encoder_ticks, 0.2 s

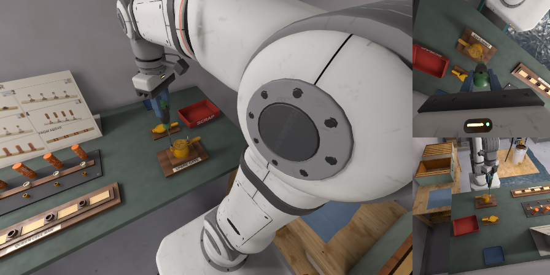R joints -5 -10 108 0 83 -33, 397 27 266, 0 0 -100, -62 79 0, 31. Torso joints 390. Camera -8 107 562, 59 -33 -73, -49 -87 0
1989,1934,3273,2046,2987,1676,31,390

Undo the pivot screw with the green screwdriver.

1987,1936,3274,2046,2984,1313,0,390
